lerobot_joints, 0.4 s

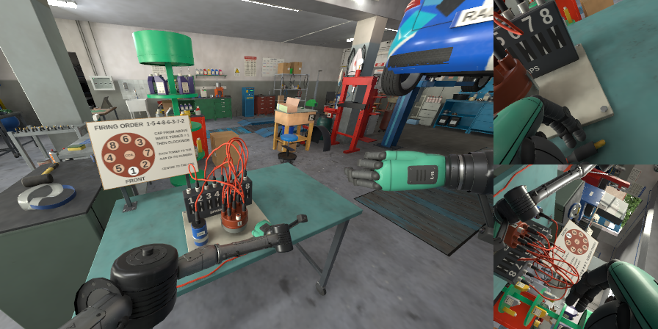R joints 41 106 -34 123 -17 28 34, 483 -275 1185, 93 15 -33, -18 98 -5, 24, tips 15 27 124, 23 66 126, 6 67 125, -10 40 66, -21 39 60. L joints 68 -5 -93 53 21 -71 113, 597 -88 817, 22 -16 -96, -84 -53 -11, 23, tips 15 -28 124, 24 -66 125, 6 -66 125, -10 -40 66, -22 -39 59. Torso joints 296. Base. Head 0 22. Camera 126 0 1382, 90 0 -44, 0 -100 0
{"right_j1.pos": 40.8, "right_j2.pos": 106.1, "right_j3.pos": -33.9, "right_j4.pos": 122.6, "right_j5.pos": -16.8, "right_j6.pos": 28.2, "right_j7.pos": 34.5, "right_grip.pos": 25, "right_thumb_x.pos": 15.4, "right_thumb_y.pos": 27.3, "right_thumb_z.pos": 124.5, "right_index_x.pos": 23.4, "right_index_y.pos": 66.3, "right_index_z.pos": 125.7, "right_middle_x.pos": 6.2, "right_middle_y.pos": 66.7, "right_middle_z.pos": 125.2, "right_ring_x.pos": -9.8, "right_ring_y.pos": 39.9, "right_ring_z.pos": 66.1, "right_little_x.pos": -21.4, "right_little_y.pos": 38.6, "right_little_z.pos": 59.8, "left_j1.pos": 67.8, "left_j2.pos": -5.3, "left_j3.pos": -92.7, "left_j4.pos": 53.3, "left_j5.pos": 21.1, "left_j6.pos": -70.7, "left_j7.pos": 113.5, "left_grip.pos": 24, "left_thumb_x.pos": 14.8, "left_thumb_y.pos": -27.9, "left_thumb_z.pos": 124.3, "left_index_x.pos": 23.7, "left_index_y.pos": -66.4, "left_index_z.pos": 125.3, "left_middle_x.pos": 6.2, "left_middle_y.pos": -66.2, "left_middle_z.pos": 125.4, "left_ring_x.pos": -9.7, "left_ring_y.pos": -40.1, "left_ring_z.pos": 66.0, "left_little_x.pos": -21.6, "left_little_y.pos": -39.3, "left_little_z.pos": 59.0, "t1.pos": 295.7, "forward.pos": 0.0, "left.pos": 0.0, "turn_left.pos": 0.0, "pan.pos": -0.1, "tilt.pos": 22.0}

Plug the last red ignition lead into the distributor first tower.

{"right_j1.pos": 40.7, "right_j2.pos": 106.0, "right_j3.pos": -33.8, "right_j4.pos": 122.5, "right_j5.pos": -16.9, "right_j6.pos": 28.2, "right_j7.pos": 34.5, "right_grip.pos": 25, "right_thumb_x.pos": 15.5, "right_thumb_y.pos": 27.1, "right_thumb_z.pos": 124.5, "right_index_x.pos": 23.4, "right_index_y.pos": 66.3, "right_index_z.pos": 125.6, "right_middle_x.pos": 6.2, "right_middle_y.pos": 66.8, "right_middle_z.pos": 125.2, "right_ring_x.pos": -9.9, "right_ring_y.pos": 40.1, "right_ring_z.pos": 65.3, "right_little_x.pos": -21.2, "right_little_y.pos": 38.6, "right_little_z.pos": 59.9, "left_j1.pos": 67.7, "left_j2.pos": -5.4, "left_j3.pos": -92.8, "left_j4.pos": 53.0, "left_j5.pos": 20.9, "left_j6.pos": -70.4, "left_j7.pos": 113.5, "left_grip.pos": 15, "left_thumb_x.pos": 15.0, "left_thumb_y.pos": -32.1, "left_thumb_z.pos": 124.2, "left_index_x.pos": 23.7, "left_index_y.pos": -61.4, "left_index_z.pos": 125.3, "left_middle_x.pos": 6.2, "left_middle_y.pos": -61.2, "left_middle_z.pos": 125.4, "left_ring_x.pos": -9.7, "left_ring_y.pos": -40.1, "left_ring_z.pos": 66.0, "left_little_x.pos": -21.5, "left_little_y.pos": -39.3, "left_little_z.pos": 59.1, "t1.pos": 295.6, "forward.pos": 0.0, "left.pos": 0.0, "turn_left.pos": 0.0, "pan.pos": 0.0, "tilt.pos": 22.0}
